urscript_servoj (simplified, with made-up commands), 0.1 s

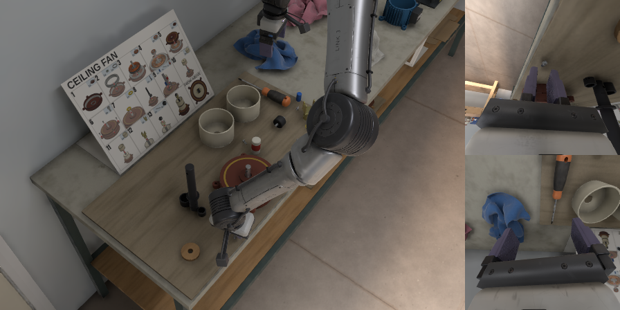R joints -41 9 -46 133 -23 -97 80, 60 -55 184, 0 0 -100, 67 74 0, 94. L joints 33 59 -82 73 91 -50 -124, 335 454 48, -19 -22 -96, 76 -65 -1, 20. Torso joints 607. Base. Camera 525 1046 1105, -18 -60 -78, -96 29 0
right: servoj([-0.7109, 0.1500, -0.7960, 2.3198, -0.4013, -1.6906, 1.4043])
right: rq_move(0)
left: servoj([0.5706, 1.0285, -1.4398, 1.2751, 1.5838, -0.8739, -2.1660])
left: rq_move(200)
set_torso([0.607])
set_base([0.000, 0.000, 0.0000])

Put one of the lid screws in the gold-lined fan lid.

left: servoj([0.5680, 0.9555, -1.3917, 1.0898, 1.7892, -1.0540, -2.4187])
left: rq_move(216)
set_base([0.000, 0.000, 0.0001])
